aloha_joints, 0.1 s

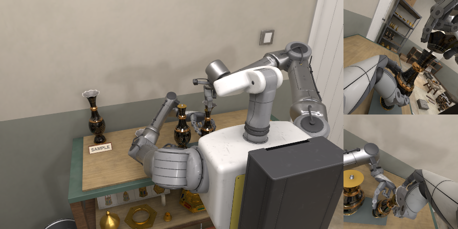R joints 106 53 -79 135 78 -96 120, 531 -65 1040, 0 0 -100, 96 -28 0, 32, tips 13 17 133, 17 83 135, 7 48 68, -11 47 60. L joints 58 17 -31 72 119 -95 7, 537 -68 903, -91 -17 -38, -18 98 0, 62, tips 12 -9 134, 26 -84 135, 8 -89 135, -12 -46 60. Torso joints 604. Base. Camera -466 381 1593, 85 -23 -48, -27 -96 -3
[1.018, 0.294, -0.545, 1.254, 2.074, -1.651, 0.120, 0.59, 0.012, -0.009, 0.134, 0.026, -0.084, 0.135, 0.008, -0.089, 0.135, -0.012, -0.046, 0.060, 1.855, 0.925, -1.378, 2.358, 1.367, -1.682, 2.095, 0.31, 0.013, 0.017, 0.133, 0.017, 0.083, 0.135, 0.007, 0.048, 0.068, -0.011, 0.047, 0.060, 0.604, 0.000, 0.000, 0.000]

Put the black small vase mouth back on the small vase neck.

[1.014, 0.292, -0.547, 1.252, 2.070, -1.651, 0.114, 0.45, 0.015, -0.033, 0.132, 0.024, -0.072, 0.133, 0.007, -0.076, 0.132, -0.012, -0.046, 0.060, 1.776, 1.023, -1.329, 2.398, 1.267, -1.485, 1.725, 0.33, 0.013, 0.015, 0.133, 0.017, 0.085, 0.135, 0.007, 0.048, 0.068, -0.011, 0.047, 0.060, 0.604, 0.000, 0.000, 0.000]
